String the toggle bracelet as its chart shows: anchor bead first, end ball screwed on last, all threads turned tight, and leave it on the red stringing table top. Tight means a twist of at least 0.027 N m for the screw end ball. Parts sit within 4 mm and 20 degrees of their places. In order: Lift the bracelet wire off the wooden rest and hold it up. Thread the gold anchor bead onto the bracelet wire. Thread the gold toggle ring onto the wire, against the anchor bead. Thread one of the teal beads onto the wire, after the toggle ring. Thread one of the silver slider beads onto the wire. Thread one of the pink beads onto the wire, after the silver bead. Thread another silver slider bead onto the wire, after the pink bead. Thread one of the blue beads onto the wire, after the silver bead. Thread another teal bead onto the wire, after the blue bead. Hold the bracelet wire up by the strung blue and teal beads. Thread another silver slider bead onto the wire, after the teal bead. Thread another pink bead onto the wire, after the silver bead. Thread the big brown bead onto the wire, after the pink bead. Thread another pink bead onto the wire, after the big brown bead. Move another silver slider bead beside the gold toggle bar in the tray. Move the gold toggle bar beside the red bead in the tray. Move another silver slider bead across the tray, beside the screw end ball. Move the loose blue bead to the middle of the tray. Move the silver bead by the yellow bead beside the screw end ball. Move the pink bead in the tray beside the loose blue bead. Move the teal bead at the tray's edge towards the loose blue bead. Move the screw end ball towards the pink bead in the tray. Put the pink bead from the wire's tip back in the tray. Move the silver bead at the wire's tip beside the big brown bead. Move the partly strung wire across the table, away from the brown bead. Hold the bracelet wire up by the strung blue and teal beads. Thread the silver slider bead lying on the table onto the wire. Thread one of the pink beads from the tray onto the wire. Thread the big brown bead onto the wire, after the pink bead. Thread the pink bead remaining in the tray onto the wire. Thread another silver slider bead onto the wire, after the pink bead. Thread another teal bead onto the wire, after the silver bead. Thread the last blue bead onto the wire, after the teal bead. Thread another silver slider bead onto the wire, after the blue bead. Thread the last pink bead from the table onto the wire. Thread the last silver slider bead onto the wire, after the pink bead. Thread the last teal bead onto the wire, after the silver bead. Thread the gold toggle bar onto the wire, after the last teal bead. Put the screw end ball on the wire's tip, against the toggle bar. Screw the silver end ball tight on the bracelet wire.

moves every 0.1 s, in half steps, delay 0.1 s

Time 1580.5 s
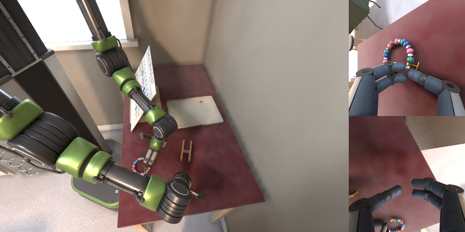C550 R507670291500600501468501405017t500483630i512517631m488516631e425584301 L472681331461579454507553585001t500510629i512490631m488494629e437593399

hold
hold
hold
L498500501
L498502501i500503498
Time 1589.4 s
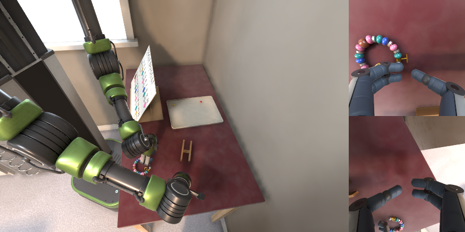C550 R507670291500600501468501405017t500483630i512517631m488516631e425584301 L476680336500600500538500592015t500517629i512485630m488484630e431592391

hold
Li500498501
hold
hold
Li500498502
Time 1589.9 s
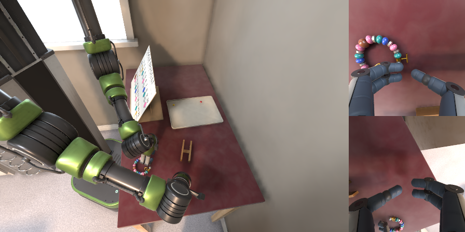C550 R507670291500600501468501405017t500483630i512517631m488516631e425584301 L476680336500600500538500592015t500517629i512485630m488484630e431592391

hold
hold
hold
hold
hold
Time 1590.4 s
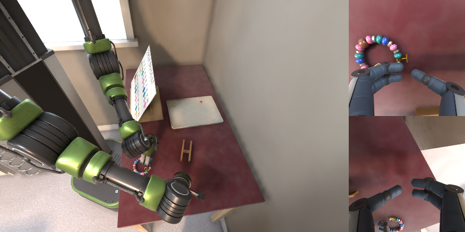C550 R507670291500600501468501405017t500483630i512517631m488516631e425584301 L476680336500600500538500592015t500517629i512485631m488484630e431592391

hold
hold
hold
hold
hold
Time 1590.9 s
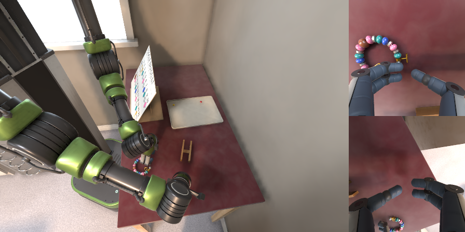C550 R507670291500600501468501405017t500483630i512517631m488516631e425584301 L476680336500600500538500592015t500517629i512485631m488484630e431592391

hold
Li500497501
hold
hold
hold
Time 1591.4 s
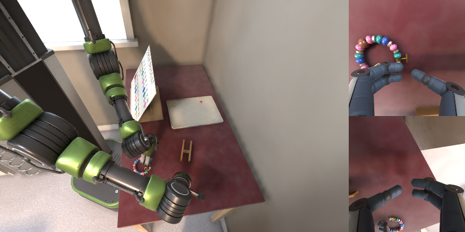C550 R507670291500600501468501405017t500483630i512517631m488516631e425584301 L476680336500600500538500592015t500517629i512485630m488484630e431592391

Li500498502
hold
hold
hold
hold
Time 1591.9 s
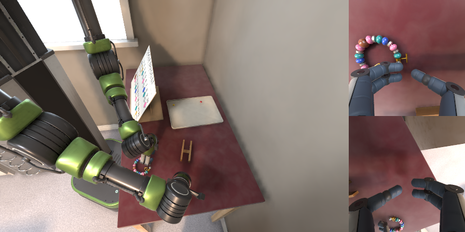C550 R507670291500600501468501405017t500483630i512517631m488516631e425584301 L476680336500600500538500592015t500517629i512484631m488484630e431592391

hold
hold
hold
hold
hold
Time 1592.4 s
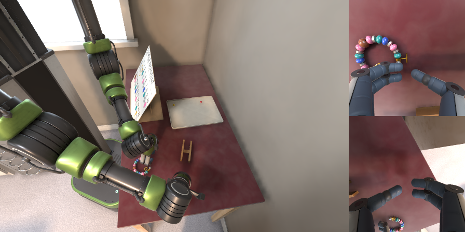C550 R507670291500600501468501405017t500483630i512517631m488516631e425584301 L476680336500600500538500592015t500517629i512484631m488484630e431592391

hold
hold
hold
hold
hold
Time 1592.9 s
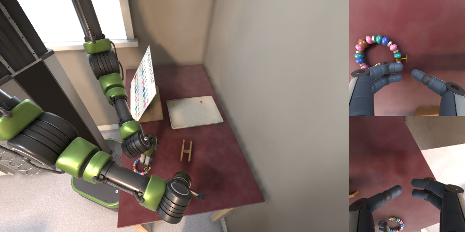C550 R507670291500600501468501405017t500483630i512517631m488516631e425584301 L476680336500600500538500592015t500517629i512484631m488484630e431592391

hold
hold
hold
hold
hold
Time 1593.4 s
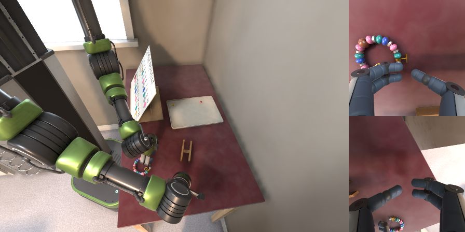C550 R507670291500600501468501405017t500483630i512517631m488516631e425584301 L476680336500600500538500592015t500517629i512484631m488484630e431592391

hold
hold
hold
hold
hold
hold
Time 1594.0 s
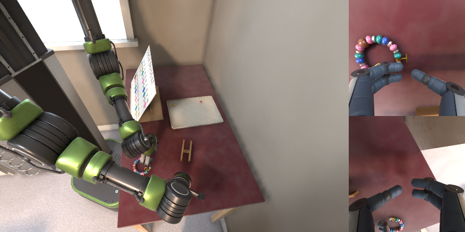C550 R507670291500600501468501405017t500483630i512517631m488516631e425584301 L476680336500600500538500592015t500517629i512484631m488484630e431592391

hold
hold
hold
L498502501
L500504503
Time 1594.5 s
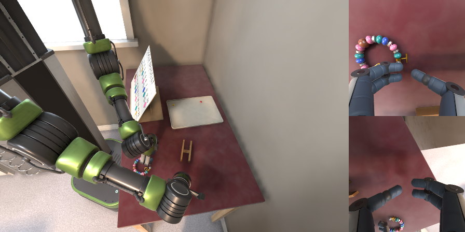C550 R507670291500600501468501405017t500483630i512517631m488516631e425584301 L476680336500600500538500592015t500517629i512484631m488484630e431592391

L501504504
L502504509
L503504513
L505504516
L505504519
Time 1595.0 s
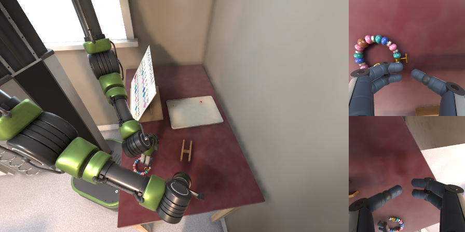C550 R507670291500600501468501405017t500483630i512517631m488516631e425584300 L476680336500600500538500592015t500517629i512484630m488484630e431592391

L505504519
L505504519
L507504518i500498502
L505504516
L504502515i500498502
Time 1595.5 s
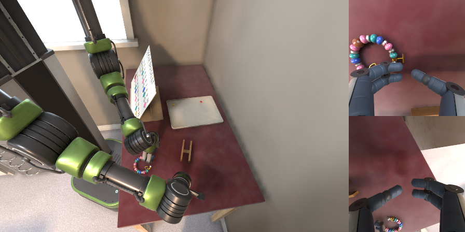C550 R507670291500600501468501405017t500483630i512517631m488516631e425584300 L477681339500600500538500592015t500517629i512484631m488484630e431593393

hold
L501502507i500499502
hold
Li500500501
hold
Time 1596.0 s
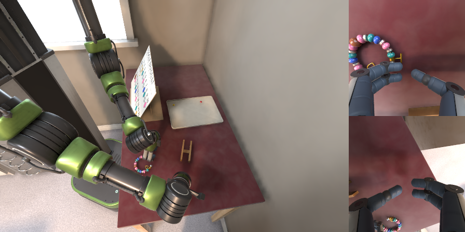C550 R507670291500600501468501405017t500483630i512517631m488516631e425584300 L478681341500600499538501592016t500517629i512483632m488484630e431593395

hold
hold
hold
Li500501500
hold
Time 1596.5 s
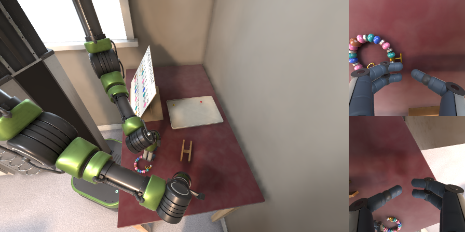C550 R507670291500600501468501405017t500483630i512517631m488516631e425584300 L478681341500600499538501592015t500517629i512484632m488484630e431593395

hold
hold
hold
Li500500499
hold
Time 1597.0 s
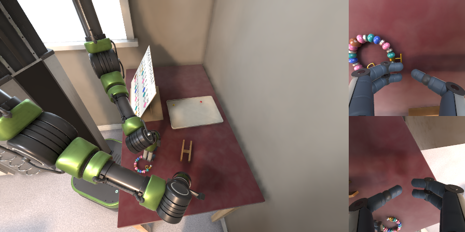C550 R507670291500600501468501405017t500483630i512517631m488516631e425584300 L478681341500600500538500592015t500517629i512485631m488484630e431593395

hold
hold
Li500499501
hold
hold
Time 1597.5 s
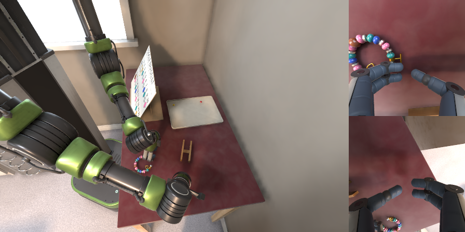C550 R507670291500600501468501405017t500483630i512517631m488516631e425584301 L478681341500600500538500592015t500517629i512485630m488484630e431593394

hold
hold
hold
hold
hold
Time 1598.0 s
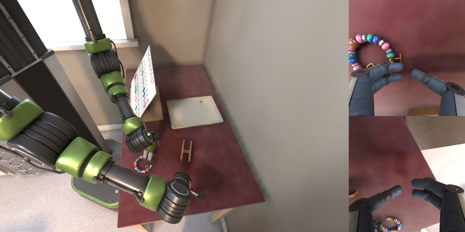C550 R507670291500600501468501405017t500483630i512517631m488516631e425584301 L478681341500600500538500592015t500517629i512485630m488484630e431593394

hold
hold
Li500499501
hold
hold
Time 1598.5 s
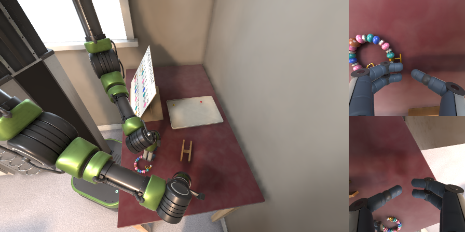C550 R507670291500600501468501405017t500483630i512517631m488516631e425584301 L478681341500600500538500592015t500517629i512485630m488484630e431593394

hold
hold
L498496501
L498492501
L498482494500502500500
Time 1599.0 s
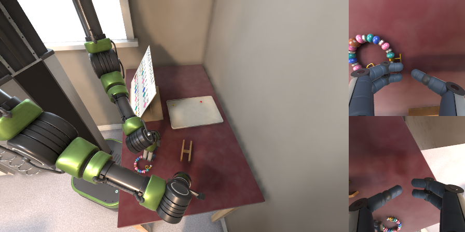C550 R507670291500600501468501405017t500483630i512517631m488516631e425584301 L478681341500600500538500592015t500517629i512484631m488484630e431593395

L499476486500504500500
L498476478i500501499
L500482477
L497490484
hold
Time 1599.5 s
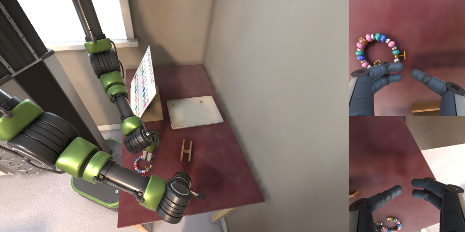C550 R507670291500600501468501405017t500483630i512517631m488516631e425584301 L478678338500600500540500592015t500517629i512484631m488484630e431593394

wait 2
L500498500
hold
L498500501
L495506504506500498500
L492512506509498495500
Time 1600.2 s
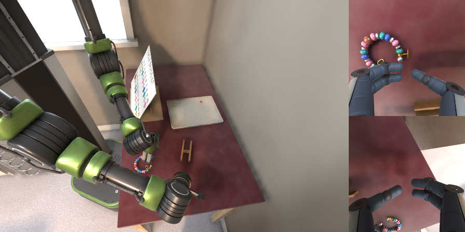C550 R507670291500600501468501405017t500483630i512517631m488516631e425584301 L478677337500600500540500592015t500517629i512485630m488484630e431592392

L491516505509498495500
L494516505
L497512505
L501506507
L504504515
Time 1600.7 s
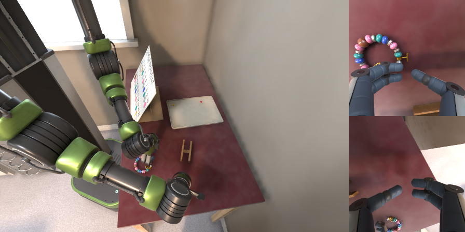C550 R507670291500600501468501405017t500483630i512517631m488516631e425584301 L477680338502600504539495592015t500517629i512485630m488484630e432592390

L508502522i500500501
L510502528
L511502532i500499501
L509502531
L508500527
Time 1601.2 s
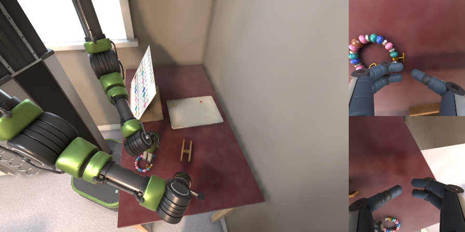C550 R507670291500600501468501405017t500483630i512517631m488516631e425584301 L478680341502600504539495592015t500517629i512485630m488484630e431592393

L507494518
L502488509
L495488491
L488492476
L488498476
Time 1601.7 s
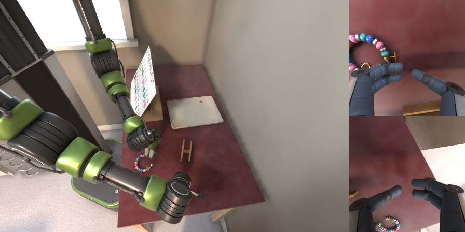C550 R507670291500600501468501405017t500483630i512517631m488516631e425584301 L480680344502600504539495592015t500517629i512484631m488484630e431593395

L492506483
L495508497
L501504504
L504502515
L508500522
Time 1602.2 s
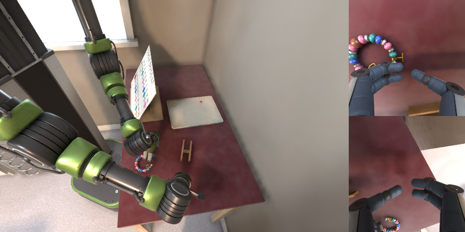C550 R507670291500600501468501405017t500483630i512517631m488516631e425584301 L478680341502600504539495592015t500517629i512484631m488484630e431592393

L510500528
L511500530
L510500528
L508500527
L507494518
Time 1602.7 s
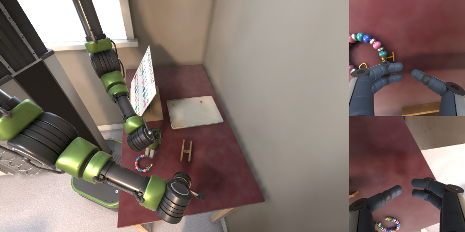C550 R507670291500600501468501405017t500483630i512517631m488516631e425584301 L480680345502600504539495592015t500517629i512484631m488484630e431594396

L502490509
L494488492
L487492477
L487498474
L492506483
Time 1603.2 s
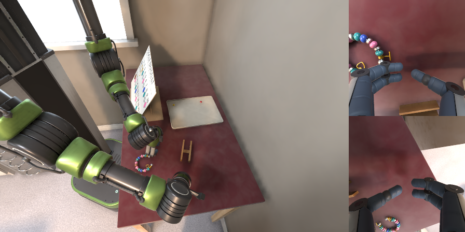C550 R507670291500600501468501405017t500483630i512517631m488516631e425584301 L481679346502600504539495592015t500517629i512484631m488484630e430594397

L496508495
L501506504
L504502515
L508500522
L510500528
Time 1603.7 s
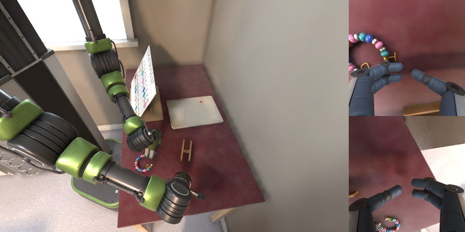C550 R507670291500600501468501405017t500483630i512517631m488516631e425584301 L480680345502600504539495592015t500517629i512484631m488484630e431593395

L510500528
L510500528
L508500527
L507494518
L502488509
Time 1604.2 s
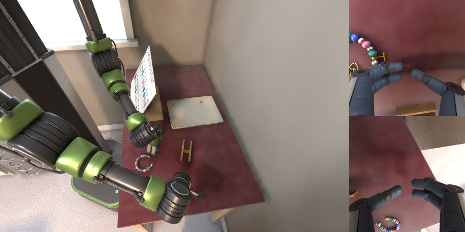C550 R507670291500600501468501405017t500483630i512517631m488516631e425584301 L482681350502600504539495592015t500517629i512484631m488484630e430594399

L500480490
L496476473
L495480471
hold
L497494493
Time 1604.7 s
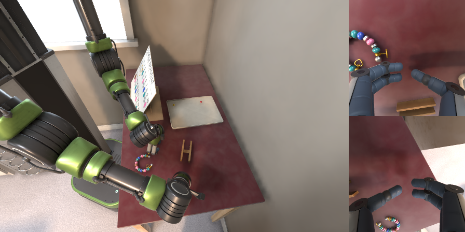C550 R507670291500600501468501405017t500483630i512517631m488516631e425584301 L482678348502600504539495592015t500517629i512484631m488484630e430594398

L499496498
hold
hold
L490502488
L482504474
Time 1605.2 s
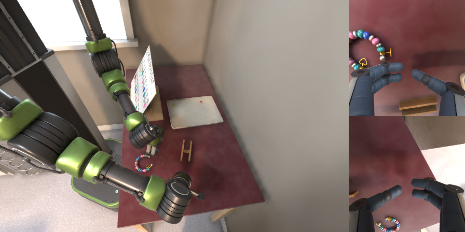C550 R507670291500600501468501405017t500483630i512517631m488516631e425584301 L482677347502600504539495592015t500517629i512484631m488484630e430594397

L474506462500498500500
L472508458
L478506466
L485508478
L492510491
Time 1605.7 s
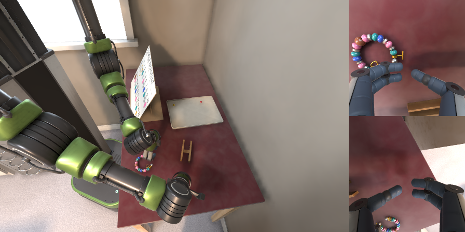C550 R507670291500600501468501405017t500483630i512517631m488516631e425584301 L479678341502600504538495592015t500517629i512484631m488484630e431593393

L495514497
hold
L498508501
L501504504
L502504509
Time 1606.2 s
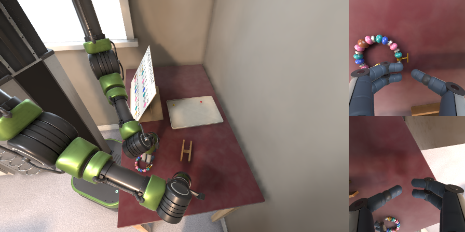C550 R507670291500600501468501405017t500483630i512517631m488516631e425584301 L477680339502600504538495592015t500517629i512485630m488484630e432592391

L504504515
L506504521
L507504525i500499502
L507502525
L507502525i500498503
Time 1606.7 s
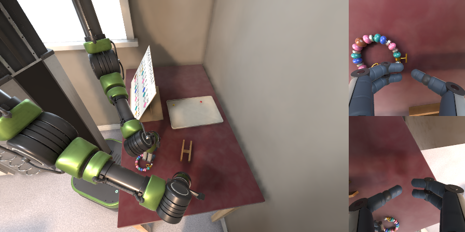C550 R507670291500600501468501405017t500483630i512517631m488516631e425584300 L478680341502600504538495592015t500517629i512486629m488484630e432592392

L506502523502500499500
L506502523
L505502519i500498502
L504502515
hold
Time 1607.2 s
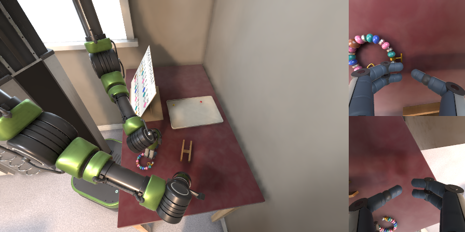C550 R507670291500600501468501405017t500483630i512517631m488516631e425584300 L480680345502600504538495592015t500517629i512485631m488484630e431593395

L499502506
hold
hold
Li500499500
hold
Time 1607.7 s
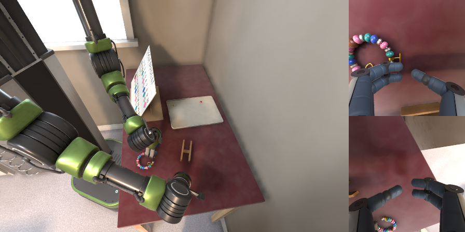C550 R507670291500600501468501405017t500483630i512517631m488516631e425584300 L480681346502600505538495592015t500517629i512484631m488484630e431593396

hold
hold
Li500500501
hold
hold
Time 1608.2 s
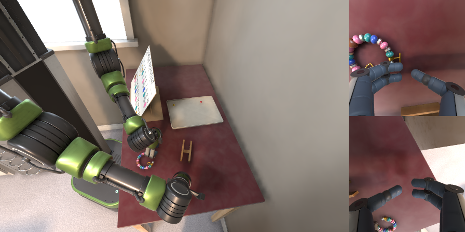C550 R507670291500600501468501405017t500483630i512517631m488516631e425584301 L480681346502600505538495592015t500517629i512484631m488484630e431593396

hold
hold
hold
hold
Li500499500
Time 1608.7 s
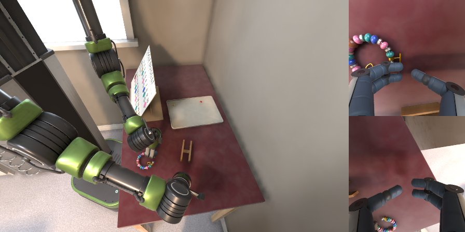C550 R507670291500600501468501405017t500483630i512517631m488516631e425584301 L480681345502600505538495592015t500517629i512485631m488484630e431593396

hold
hold
hold
hold
hold
